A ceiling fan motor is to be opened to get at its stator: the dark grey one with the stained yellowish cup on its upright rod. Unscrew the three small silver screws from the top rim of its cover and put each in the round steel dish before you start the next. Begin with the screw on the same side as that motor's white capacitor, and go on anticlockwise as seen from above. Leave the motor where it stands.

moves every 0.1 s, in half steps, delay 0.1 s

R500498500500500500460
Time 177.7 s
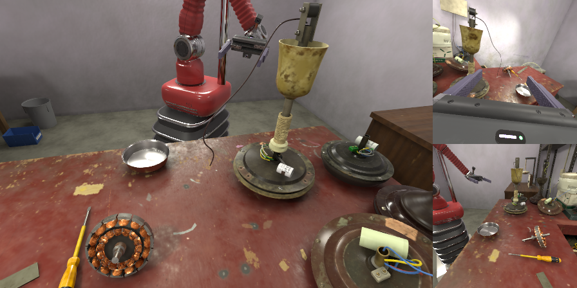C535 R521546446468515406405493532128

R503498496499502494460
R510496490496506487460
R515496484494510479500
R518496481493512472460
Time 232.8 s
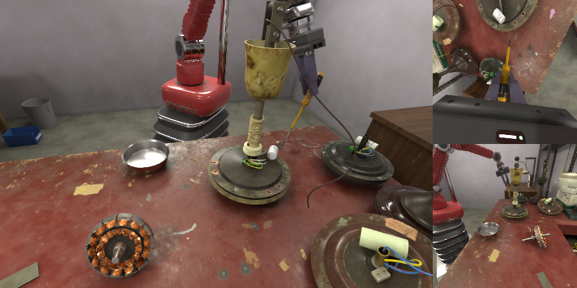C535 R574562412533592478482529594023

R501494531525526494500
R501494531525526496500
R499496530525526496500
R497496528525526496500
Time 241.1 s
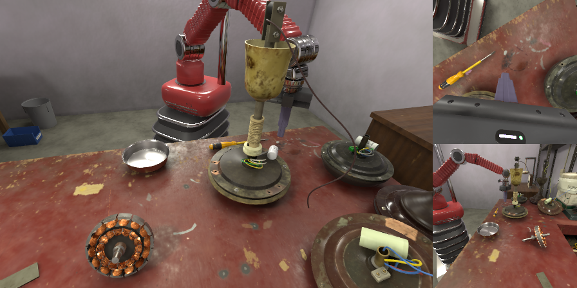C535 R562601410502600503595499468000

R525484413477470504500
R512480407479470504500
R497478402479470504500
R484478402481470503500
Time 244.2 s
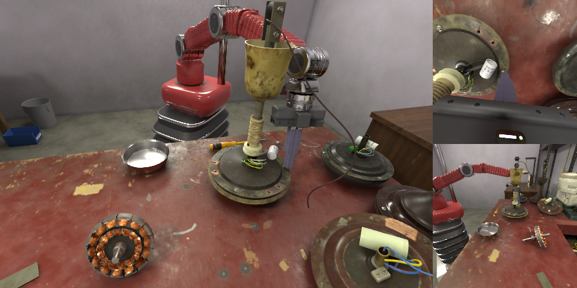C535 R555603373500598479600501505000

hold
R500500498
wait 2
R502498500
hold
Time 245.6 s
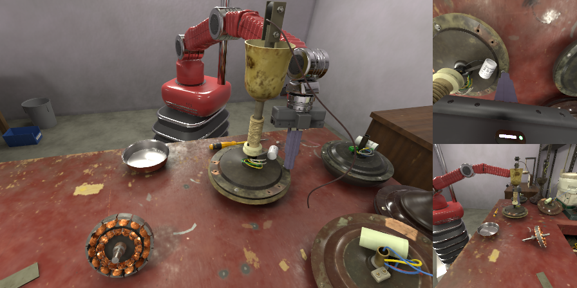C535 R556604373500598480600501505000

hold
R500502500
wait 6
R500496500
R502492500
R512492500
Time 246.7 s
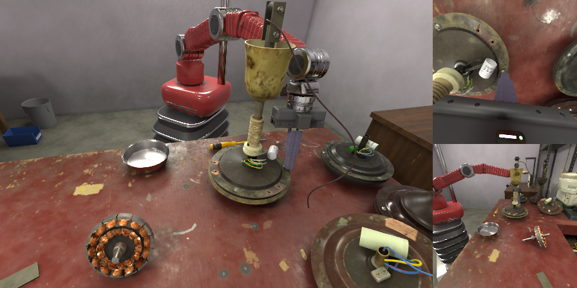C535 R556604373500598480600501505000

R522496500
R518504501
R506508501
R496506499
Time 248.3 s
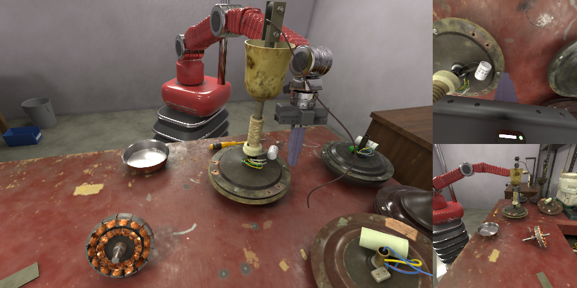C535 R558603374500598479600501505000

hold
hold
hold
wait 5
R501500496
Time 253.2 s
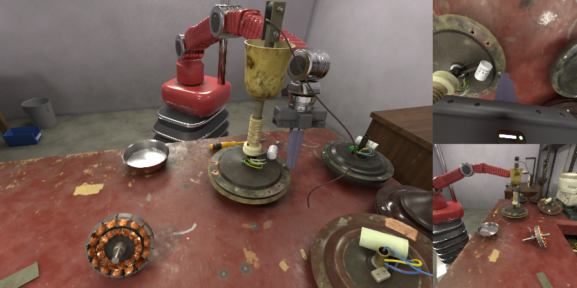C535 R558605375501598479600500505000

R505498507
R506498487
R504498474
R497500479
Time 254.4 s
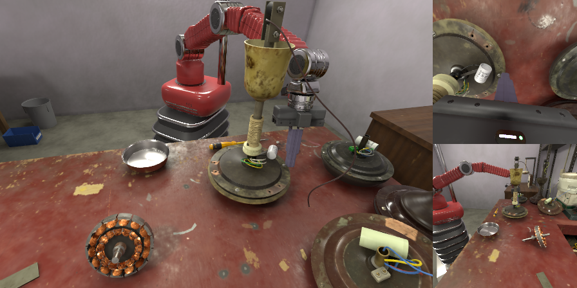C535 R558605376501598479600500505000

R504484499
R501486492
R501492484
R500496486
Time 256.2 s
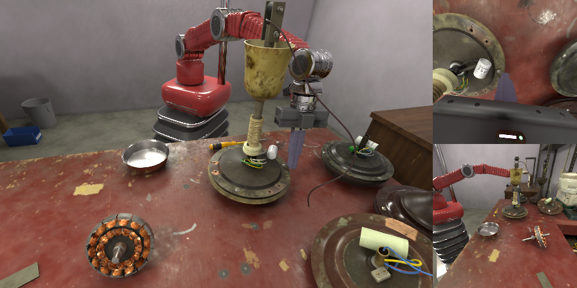C535 R558604374500598479600501505000

R493498507
R496498513
R497498520
R497498520
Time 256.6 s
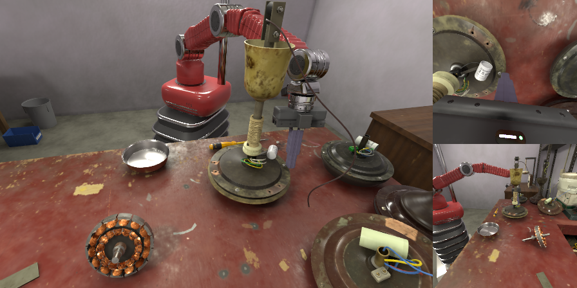C535 R557605376501598479600500505000

R500498512
R505498505
R506498489
R504498478
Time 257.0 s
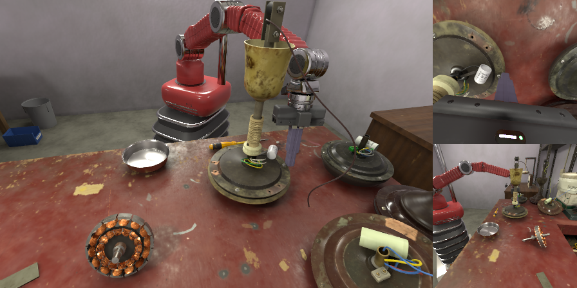C535 R558604376500598479600501505000

R497500481
R493498493
R493496505
R496496513
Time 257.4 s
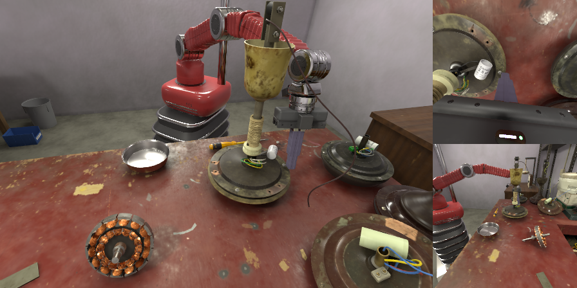C535 R557605374501598479600500505000

R497496520
R497496520
R500496512
R505496507
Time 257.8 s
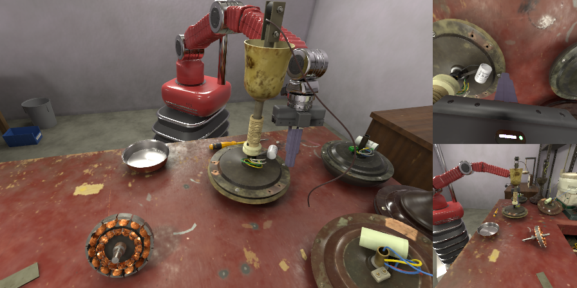C535 R557605377501598479600500505000

R506490503
R504486501
R501486492
R501490484
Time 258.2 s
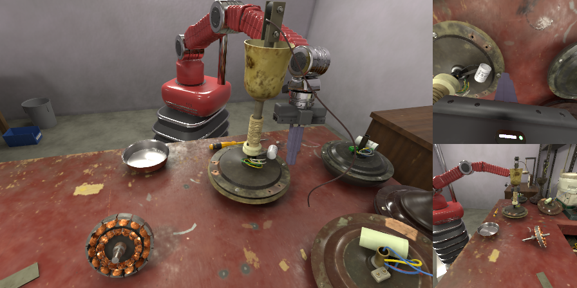C535 R558603377500598479600501505000

R500494486
hold
hold
hold
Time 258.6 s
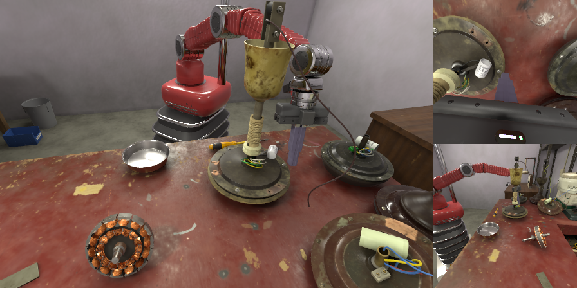C535 R558602375500598479600501505000

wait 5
R500500498
R501502496
R499508496
R498510498
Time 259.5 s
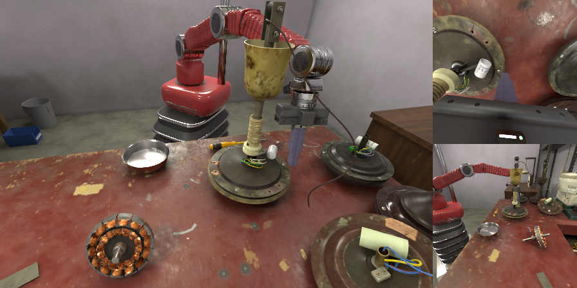C535 R558603374500598480600501505000

R496508499
R494500501
R493496507
R496496513
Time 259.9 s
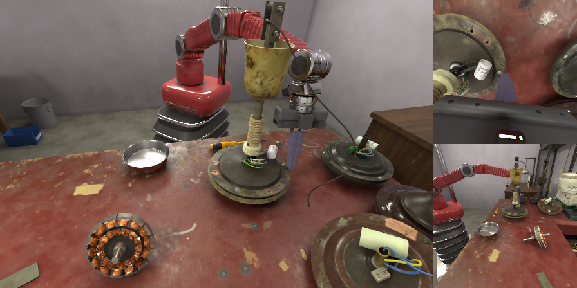C535 R557605374501598479600500505000

R495498519
R497498520
R502498514
R505498505
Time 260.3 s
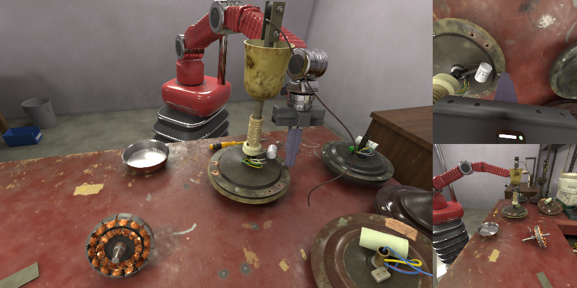C535 R557605377501598479600500505000

R506498489
R504498478
R497498481
R493498493
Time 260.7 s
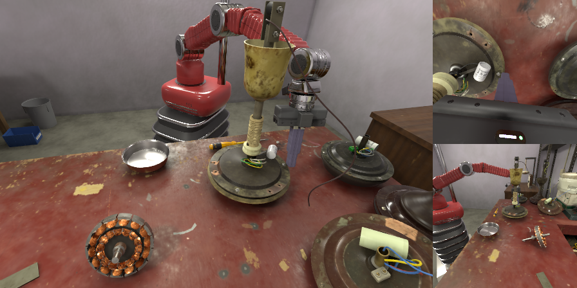C535 R558605375500598480600501505000

R493498505
R496498513
R497498520
R497498520
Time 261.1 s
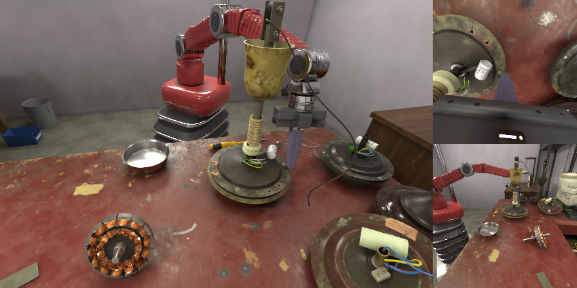C535 R557604375501598479600500505000

R502498514
R505498505
R506498489
R502498478
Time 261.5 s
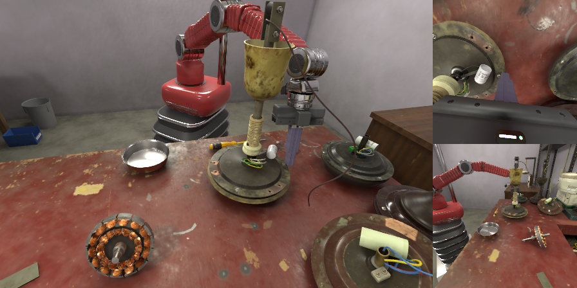C535 R558605377501598479600500505000

R497498481
R493498493
R495498505
R496498513
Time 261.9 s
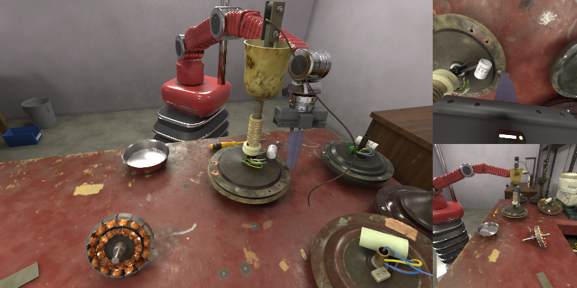C535 R557605374500598480600500505000

R497498518
R497498518
R502498513
R506498503
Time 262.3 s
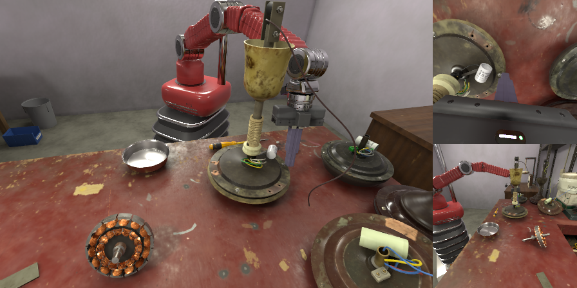C535 R557605377501598479600500505000

R506498487
R504498476
R497498481
R493498493
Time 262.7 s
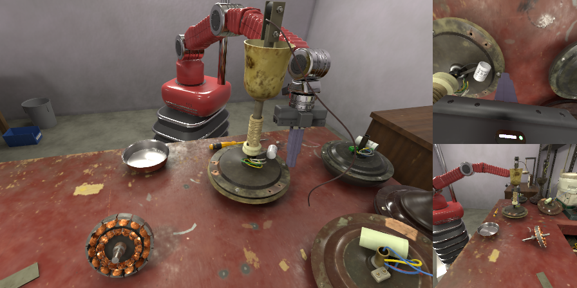C535 R558605374500598480600501505000

R493496505
R498498514
R497498518
R497498518
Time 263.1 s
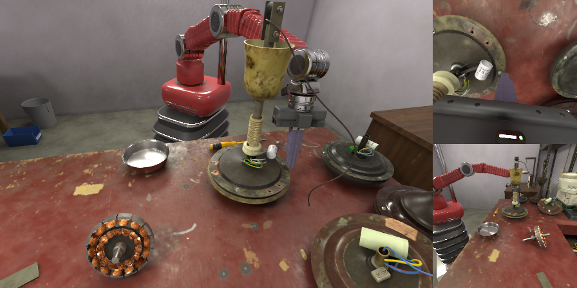C535 R557605375501598479600500505000

R502498513
R505496507
R506490501
R504486499
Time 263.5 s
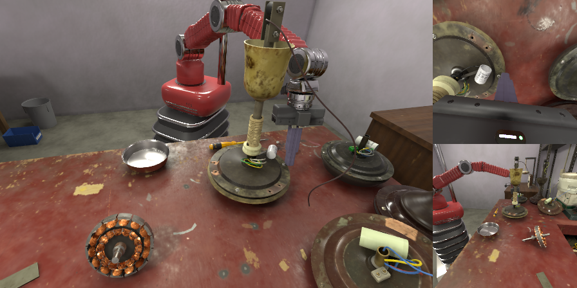C535 R558605378501598479600500505000

R502486490
R501490484
R500494486
hold
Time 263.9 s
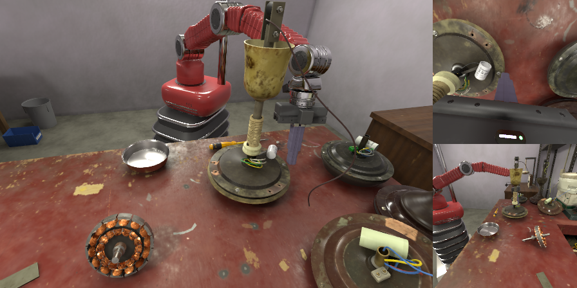C535 R558602375500598480600501505000

hold
hold
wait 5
R500500498
R501502496
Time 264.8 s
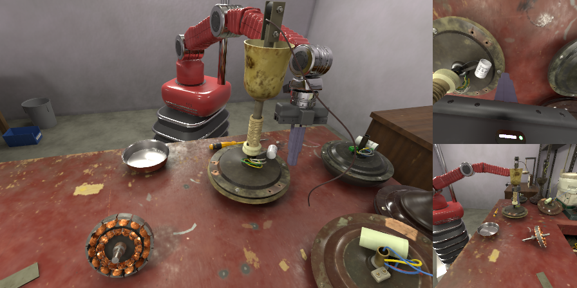C535 R558602375500598479600501505000

R499508496
R498512498
R494508499
R491502503
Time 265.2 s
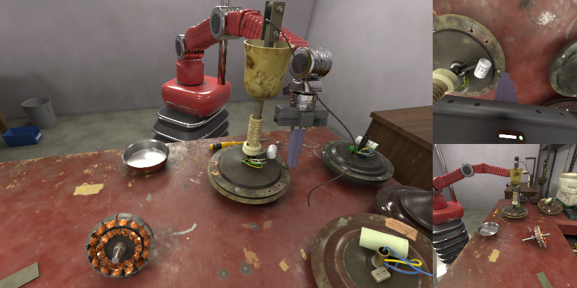C535 R558604374500598480600501505000

R493496507
R496498513
R497498520
R497498518
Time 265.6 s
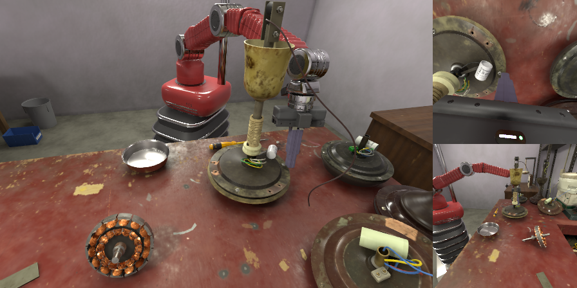C535 R557604375501598479600500505000

R500498512
R506498503
R506498489
R504498476
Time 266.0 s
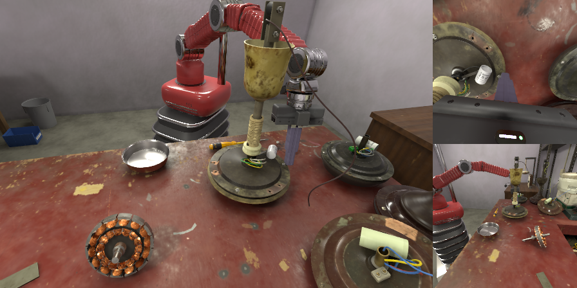C535 R558604378501598479600500505000

R496498479
R493498493
R495496505
R496498513
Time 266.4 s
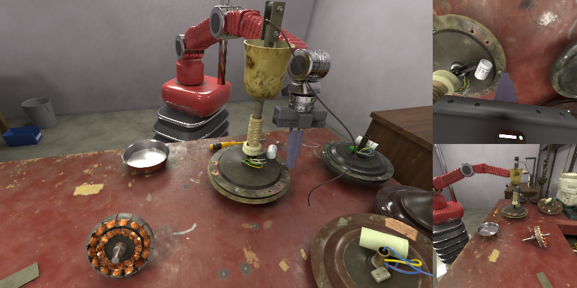C535 R557605374501598479600500505000

R495498517
R497496518
R502498513
R505496507
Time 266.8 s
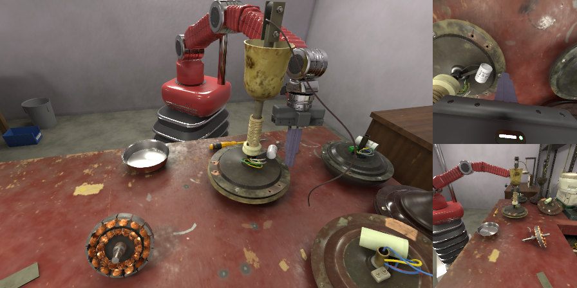C535 R557604377501598479600500505000

R506492503
R502484498
R502486490
R501490484
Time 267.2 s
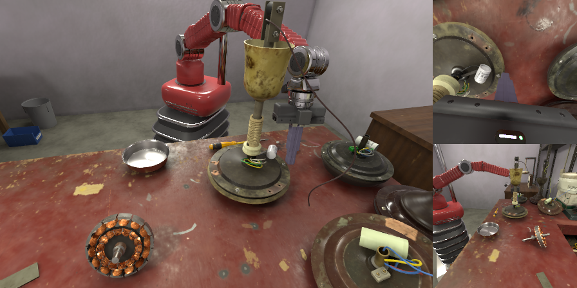C535 R558603377500598479600501505000

R500496488
hold
hold
hold
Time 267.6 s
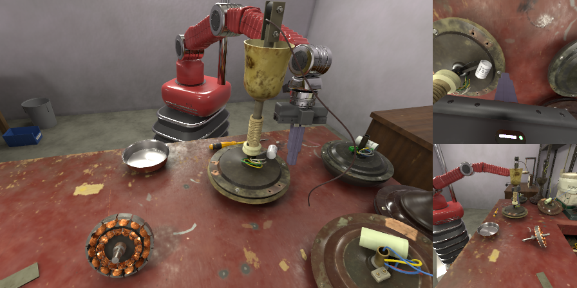C535 R558602375500598479600501505000

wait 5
R498496500494508501515
R496494499487516502500
R494490501483522503500
R492490501481526505500
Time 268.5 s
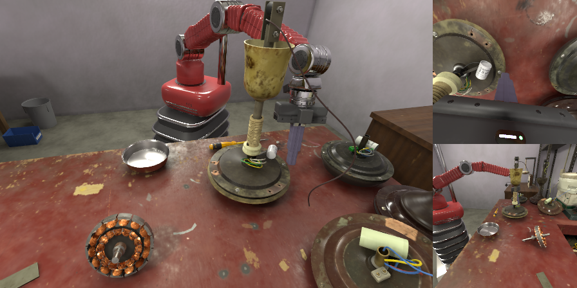C535 R557602375498597474600501498000

R492492501477530506500
R490494500477530506500
R487494502477530506500
R487498502477530506500
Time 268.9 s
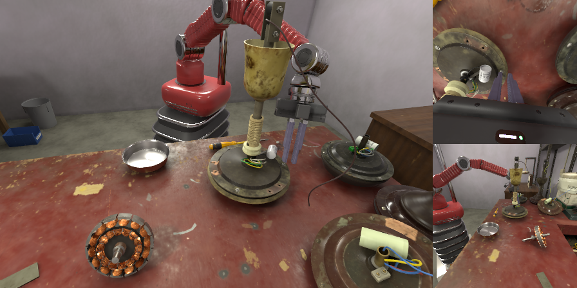C535 R555601375488591461597503477015

R487498502477528506500
R489500502481526505500
R491498503483520503500
R493498503487516502500
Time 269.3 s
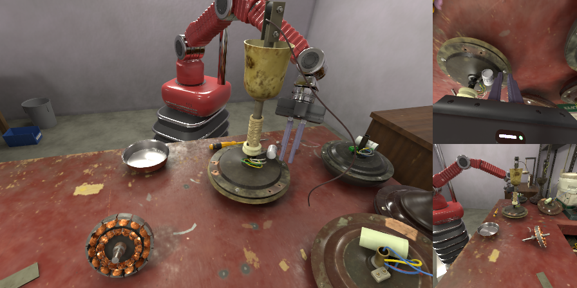C535 R553601376477584451591501459015

hold
R498498500498504502500
hold
hold
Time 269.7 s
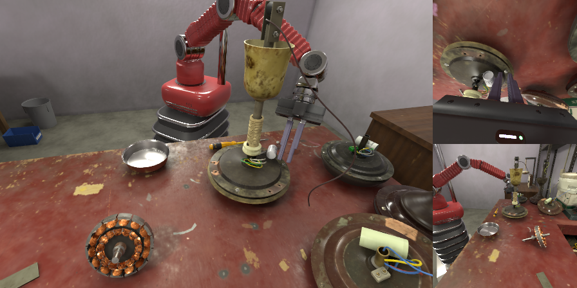C535 R553601376473582449589500454015

hold
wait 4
R501504496
R499508494
R499510496
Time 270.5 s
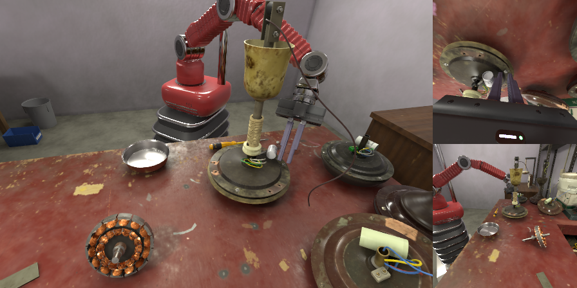C535 R553602375473582449589500454015

R500506498
R500506500
hold
R498504500
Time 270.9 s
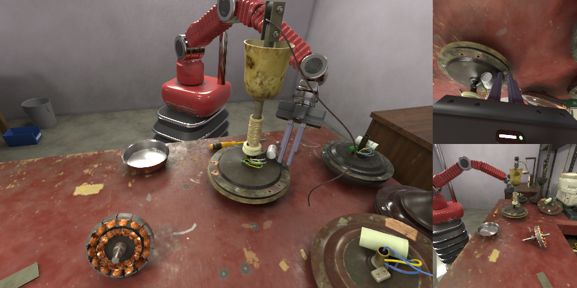C535 R553603375473582449589500454015

hold
hold
R498504500500500500496
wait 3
R498500500500500500497
hold
